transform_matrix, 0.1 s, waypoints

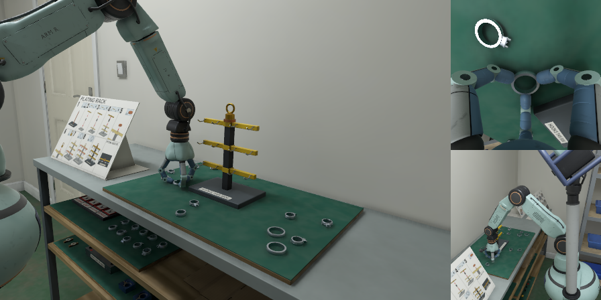R 483 -50 12, 0 0 -100, 50 -87 0, 37, tips 0 -27 131, 22 13 131, -22 13 130. Base. Camera -154 -762 356, 75 62 -23, 64 -77 4
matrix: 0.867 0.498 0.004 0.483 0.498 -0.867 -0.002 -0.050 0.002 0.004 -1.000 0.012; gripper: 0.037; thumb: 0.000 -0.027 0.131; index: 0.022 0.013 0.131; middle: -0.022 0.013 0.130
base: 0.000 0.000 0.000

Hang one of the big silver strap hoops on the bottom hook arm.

matrix: 0.864 0.504 -0.006 0.483 0.504 -0.864 0.003 -0.050 -0.003 -0.005 -1.000 0.022; gripper: 0.021; thumb: 0.000 -0.015 0.124; index: 0.006 0.003 0.119; middle: -0.006 0.003 0.119
base: 0.000 0.001 0.000
